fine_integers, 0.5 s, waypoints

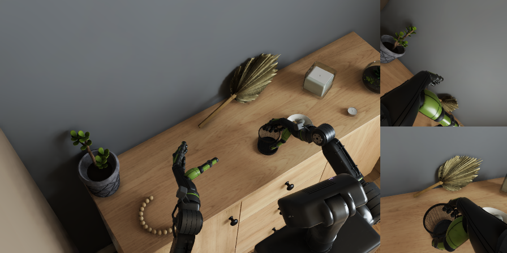R 505 -276 868, 26 65 -72, 93 -37 0, 72, tips 15 5 124, 21 92 125, 4 93 125, -12 89 122, -27 87 110. L 440 82 1163, 37 -93 3, -91 -36 18, 96, tips 15 12 123, 21 -106 124, 4 -106 125, -13 -107 122, -28 -104 102. Camera -197 469 2373, 50 -28 -82, -53 -85 -3
50484,-27568,86824,-21327,-14390,-8684,7245,1517,506,12432,2092,9170,12530,439,9331,12514,-1250,8866,12178,-2745,8713,10986,44009,8184,116323,15061,-8267,13682,9600,1500,1195,12310,2112,-10563,12425,398,-10616,12531,-1257,-10692,12153,-2816,-10435,10223

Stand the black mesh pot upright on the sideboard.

50473,-27563,86780,-21361,-14420,-8637,9600,1496,-1530,12221,2092,10681,12427,435,10730,12521,-1257,10141,12185,-2805,10106,10381,43994,8118,116331,15052,-8269,13691,9600,1500,1195,12310,2112,-10562,12425,398,-10616,12531,-1257,-10692,12153,-2816,-10435,10223
